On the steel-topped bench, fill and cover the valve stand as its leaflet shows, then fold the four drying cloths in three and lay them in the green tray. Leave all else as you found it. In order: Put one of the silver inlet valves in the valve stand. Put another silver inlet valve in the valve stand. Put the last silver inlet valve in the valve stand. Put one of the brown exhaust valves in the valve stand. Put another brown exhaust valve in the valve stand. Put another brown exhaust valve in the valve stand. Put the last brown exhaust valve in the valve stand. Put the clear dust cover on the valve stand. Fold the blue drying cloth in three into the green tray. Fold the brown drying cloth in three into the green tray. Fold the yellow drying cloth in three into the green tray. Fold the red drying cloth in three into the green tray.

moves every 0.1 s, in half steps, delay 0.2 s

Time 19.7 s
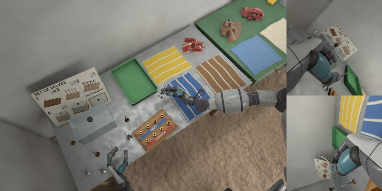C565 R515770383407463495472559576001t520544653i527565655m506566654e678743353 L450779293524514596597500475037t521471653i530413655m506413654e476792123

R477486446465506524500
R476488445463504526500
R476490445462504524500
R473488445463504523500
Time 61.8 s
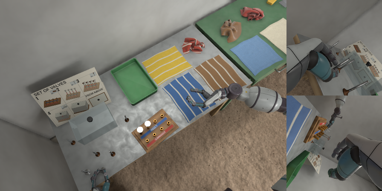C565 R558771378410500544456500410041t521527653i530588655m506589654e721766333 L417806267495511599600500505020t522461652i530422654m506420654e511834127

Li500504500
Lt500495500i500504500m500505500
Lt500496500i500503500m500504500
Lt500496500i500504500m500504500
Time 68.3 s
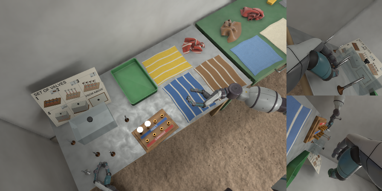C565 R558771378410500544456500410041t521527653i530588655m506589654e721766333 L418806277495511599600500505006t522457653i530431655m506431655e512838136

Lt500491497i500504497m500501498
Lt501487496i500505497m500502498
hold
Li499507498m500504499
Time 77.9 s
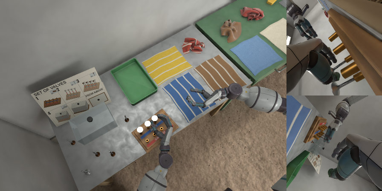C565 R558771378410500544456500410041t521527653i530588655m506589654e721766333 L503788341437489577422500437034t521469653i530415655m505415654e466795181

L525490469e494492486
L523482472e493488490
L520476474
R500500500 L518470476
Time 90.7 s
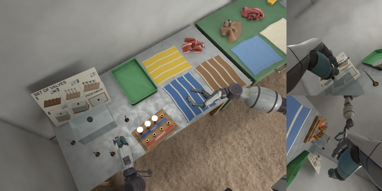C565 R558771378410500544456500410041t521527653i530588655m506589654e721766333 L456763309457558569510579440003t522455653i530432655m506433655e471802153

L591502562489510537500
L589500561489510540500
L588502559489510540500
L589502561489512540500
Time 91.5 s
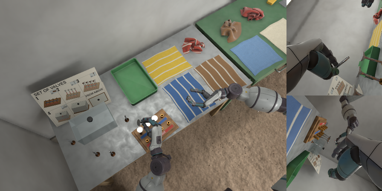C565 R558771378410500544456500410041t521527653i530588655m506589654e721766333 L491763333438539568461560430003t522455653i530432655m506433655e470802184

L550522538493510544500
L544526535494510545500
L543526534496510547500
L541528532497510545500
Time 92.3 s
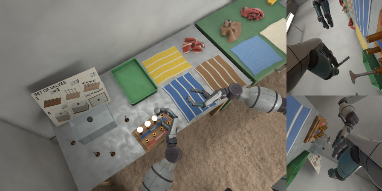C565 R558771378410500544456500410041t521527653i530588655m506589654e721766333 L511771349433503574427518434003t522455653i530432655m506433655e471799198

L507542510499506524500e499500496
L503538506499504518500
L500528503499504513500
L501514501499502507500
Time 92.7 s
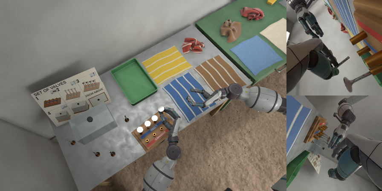C565 R558771378410500544456500410041t521527653i530588655m506589654e721766333 L514779352436492577423502436003t522455653i530432655m506433655e471799198

L500506500
hold
hold
hold
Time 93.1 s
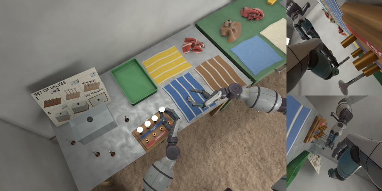C565 R558771378410500544456500410041t521527653i530588655m506589654e721766333 L514782353438489578422498437003t522455653i530432655m506433655e471799197

L499500499501500501500
L499504499500500503500
L499506499501500504500
L499506499501500504500
L500506497501500504500
L500506497
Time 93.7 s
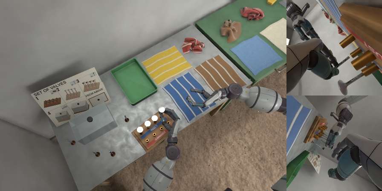C565 R558771378410500544456500410041t521527653i530588655m506589654e721766333 L514782352438488577422497437003t522455653i530432655m506433655e471800196

L500508500
L500508500
L500510500
L500510500
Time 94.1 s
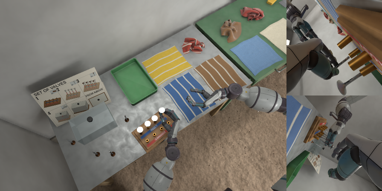C565 R558771378410500544456500410041t521527653i530588655m506589654e721766333 L513784352438486577422496437003t522455653i530432655m506433655e471801196

L500510500
L500510500
L500512500
L500512500
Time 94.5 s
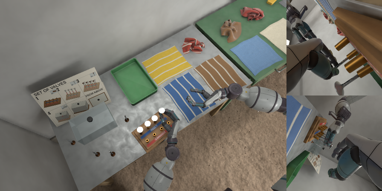C565 R558771378410500544456500410041t521527653i530588655m506589654e721766333 L513786352438486577422496437003t522455653i530432655m506433655e472803195

L501510499
L501506499
L500504500
hold
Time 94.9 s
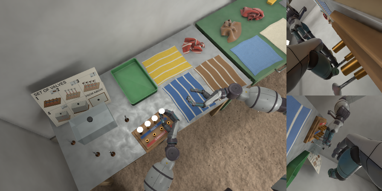C565 R558771378410500544456500410041t521527653i530588655m506589654e721766333 L514788352438486577422496437003t522455653i530432655m506433655e473804195

hold
Lt499488496m500505497
hold
hold
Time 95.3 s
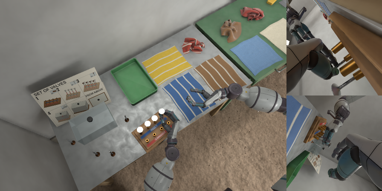C565 R558771378410500544456500410041t521527653i530588655m506589654e721766333 L513788352438486577422496437002t522455653i530432655m506433655e473804194

Lt500491497i500506498m500504498
Lt500497499i500502499m500501499
Lt500501500i500499500m500499500
hold
Lt500501500i500499500m500499500
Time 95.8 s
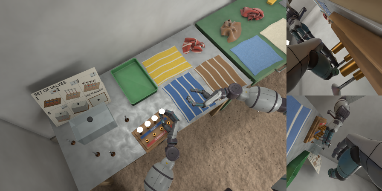C565 R558771378410500544456500410041t521527653i530588655m506589654e721766333 L514788352438486577422496437004t522456653i530431655m505433655e473804194

Li500499500m500499500
Lt500503500i500497500m500497500
Lt500506500i500493500m500491500
Lt499510500i500490500m501487500
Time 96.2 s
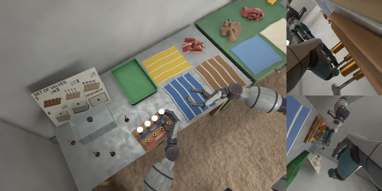C565 R558771378410500544456500410041t521527653i530588655m506589654e721766333 L513788352438486577422496437007t522458654i530430655m505431655e473804194

Lt499510500i500489500m501485500
Li500491500m500488499
Lt500503500m500492499
Lm500499500
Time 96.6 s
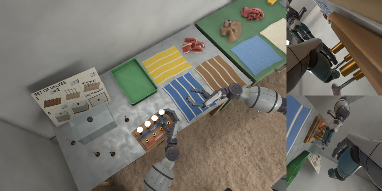C565 R558771378410500544456500410041t521527653i530588655m506589654e721766333 L514788352438486577422496437030t521468654i530419655m506417655e473804195

Lm500502501
hold
L504500496
L508500491
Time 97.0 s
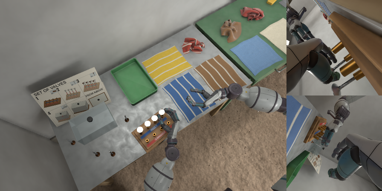C565 R558771378410500544456500410041t521527653i530588655m506589654e721766333 L513788352438486577422496437035t521469654i530415655m506414655e473804195

L513498484
L516498479
L521496473
L525494469
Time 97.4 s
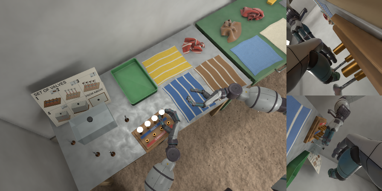C565 R558771378410500544456500410041t521527653i530588655m506589654e721766333 L515788350438486577422496437034t521469654i530415655m506414655e473805193

L525486469e493492490
L523478472
L518470476
L518472479
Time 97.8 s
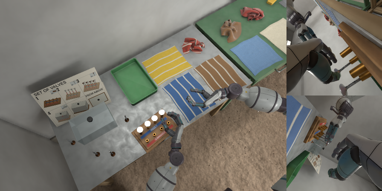C565 R558771378410500544456500410041t521527653i530588655m506589654e721766333 L520786344438486577422496437034t521469654i530415655m506414655e472804191

L510480487
hold
L500498500
hold
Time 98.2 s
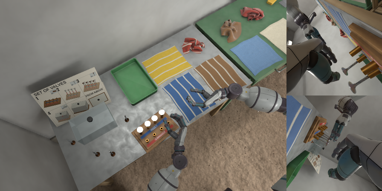C565 R558771378410500544456500410041t521527653i530588655m506589654e721766333 L523781340438487577422496437034t521469654i530415655m506414655e471802191

hold
L496496496500498492500
L491490489501498482500
L487482482503496469500
L483478477503496460500
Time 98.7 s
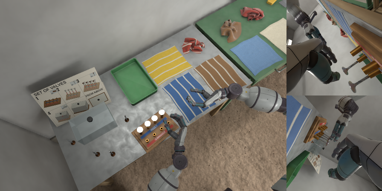C565 R558771378410500544456500410041t521527653i530588655m506589654e721766333 L522780339437490577423500437034t521469654i530415655m506414655e471803190

L480476475503494455500
L479474476504494456500
L479476476504494456500e507514484
L479476476504494456500e504510484
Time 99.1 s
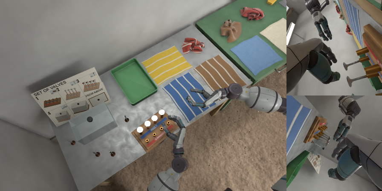C565 R558771378410500544456500410041t521527653i530588655m506589654e721766333 L518777335434508575428524434034t521469654i530415655m506414655e473806187

L479476473504492456500
L476476473504492456500
L470478470506494455500
L460480466507494456500
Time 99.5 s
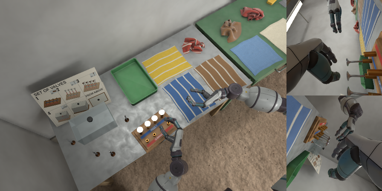C565 R558771378410500544456500410041t521527653i530588655m506589654e721766333 L514773329436526572442546432034t521469654i530415655m506414655e474809183

L449484461507494456500
L438488455508492458500e501504436
L431492451511492458500e503502426
L429494449511492458500
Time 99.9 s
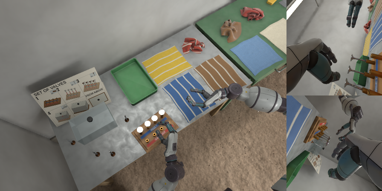C565 R558771378410500544456500410041t521527653i530588655m506589654e721766333 L505770321444542571463564433034t521469654i530415655m506414655e474810174

L428494451511492458500
L428492451511492458500
L428494451511492458500
L428494451511492458500e510496434
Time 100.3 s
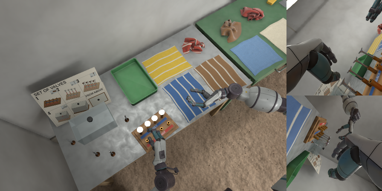C565 R558771378410500544456500410041t521527653i530588655m506589654e721766333 L491769311455552572488577437034t521469654i530415655m506414655e475810158

L429496452511490458500e513498436
L433498456513490459500
L442506462514490460500
L448512468517492460500
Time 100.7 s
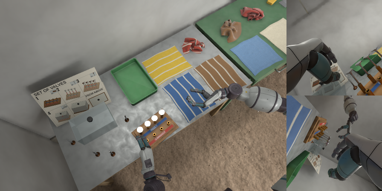C565 R558771378410500544456500410041t521527653i530588655m506589654e721766333 L477768302467558575515581444034t521469654i530415655m506414655e478810145

L452516472518490459500
L453516473520490460500
L455518475520490460500
L453518473518490462500
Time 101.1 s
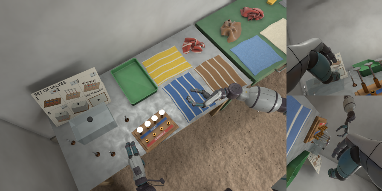C565 R558771378410500544456500410041t521527653i530588655m506589654e721766333 L468771296480556580541579455034t521469654i530415655m506414655e487818140

L455518475518490462500
L455518475518490462500
L455518475520490460500e547544507
L456516473518490459500e544540507
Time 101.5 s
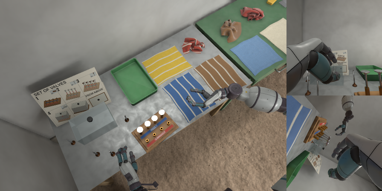C565 R558771378410500544456500410041t521527653i530588655m506589654e721766333 L459774290489549586564570469034t521469654i530415655m506414655e497828139

L456518473518490459500
L456518473520490460500
L456520473520490460500
L456522476518490462500
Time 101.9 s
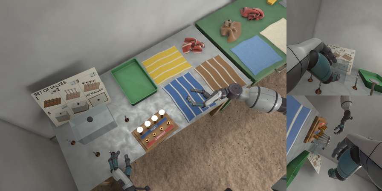C565 R558771378410500544456500410041t521527653i530588655m506589654e721766333 L450777285496539592584552482034t521469654i530415655m506414655e506836141

L455530477518490462500
L456540479521490462500
L456552482523490463500
L459562487524488465500
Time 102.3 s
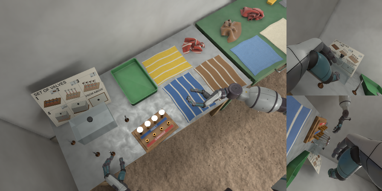C565 R558771378410500544456500410041t521527653i530588655m506589654e721766333 L441782280499526596595529493034t521469654i530415655m506414655e515843145

L460566494523488466500e565540542
L467564504521490470500
L476554518514492480500
L485546533507494487500
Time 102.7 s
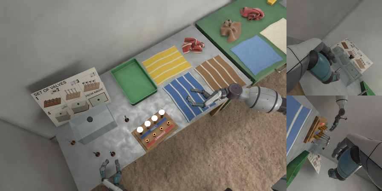C565 R558771378410500544456500410041t521527653i530588655m506589654e721766333 L434794279497511599600506502034t521469654i530415655m506414655e527850153

L492534540503496494500
L494524537503498497500
L497518528
L499512518
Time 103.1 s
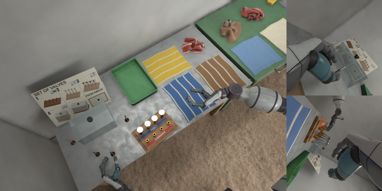C565 R558771378410500544456500410041t521527653i530588655m506589654e721766333 L431801286495507600600500505034t521469654i530415655m506414655e531853162

L499506510
hold
L500500500
hold
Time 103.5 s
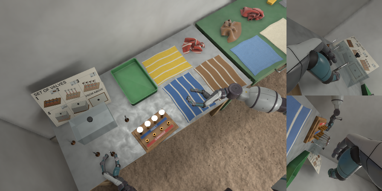C565 R558771378410500544456500410041t521527653i530588655m506589654e721766333 L431803289495507600600500505034t521469654i530415655m506414655e532854164

hold
L501500504t500495500i500503500m500504500
L500500508t500496499i500502499m500502499
L500500511t500493498i500504499m500503499
L500502514t500498500i500502500m500502500
L500502514t500499500i500501500m500501500
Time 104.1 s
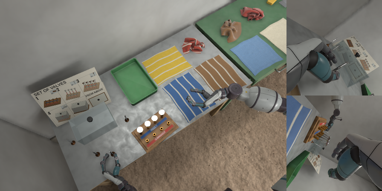C565 R558771378410500544456500410041t521527653i530588655m506589654e721766333 L431803290495507600600500505027t522465653i530418654m506417654e532854166

L500500511t500496500i500502500m500502500
L500500508t500501500i500501500
L501500507t500498500
Lt500503501
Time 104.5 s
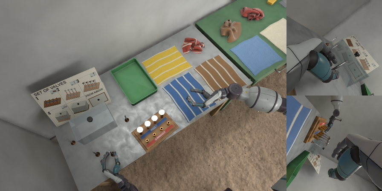C565 R558771378410500544456500410041t521527653i530588655m506589654e721766333 L431803292495507600600500505022t522462653i530420654m506419654e532854168

hold
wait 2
Lt500496500i500502501m500503501
Lt500494500i500503501m500504501
Li500504500m500505500
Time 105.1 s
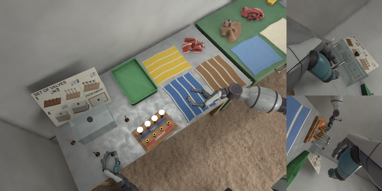C565 R558771378410500544456500410041t521527653i530588655m506589654e721766333 L431803293495507600600500505024t522464654i530420654m506420654e532854169

Lt500494500i500507500m500506500
Lt500495500i500507500m500506500
Lt500495500i500506500m500505500
Lt500495500i500507500m500506500
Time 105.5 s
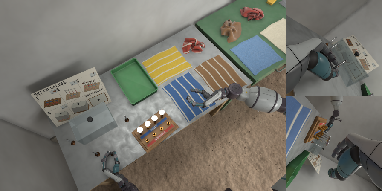C565 R558771378410500544456500410041t521527653i530588655m506589654e721766333 L431803293495507600600500505010t522457654i530426655m506427655e532854169

Lt500497500i500507500m500503500
Lt500497499i500503499m500502499
Lt500491497i500504498m500502498
Lt501486495i500506496m500503497
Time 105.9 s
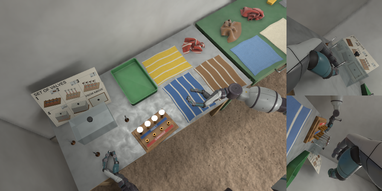C565 R558771378410500544456500410041t521527653i530588655m506589654e721766333 L431803293495507600600500505005t522456654i530431656m506430655e532854169

hold
Lt501487496i499509497m500505498
hold
hold
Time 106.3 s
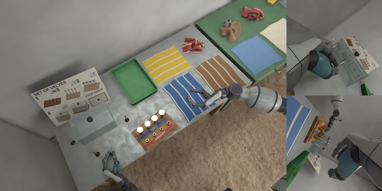C565 R558771378410500544456500410041t521527653i530588655m506589654e721766333 L431803293495507600600500505003t522453653i530430655m506430654e532854169

L500488500
L500472500
L500450500499500501500
L501438501496502504500
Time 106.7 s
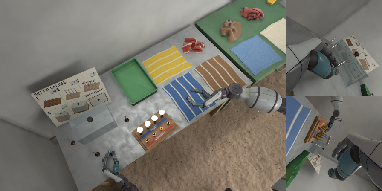C565 R558771378410500544456500410041t521527653i530588655m506589654e721766333 L431800293495507600600500505003t521454653i530431655m506430654e531854169

L504424501490504513500e445478496
L507422504486506523500e428468479
L510434504482508530500
L511452506477510534500
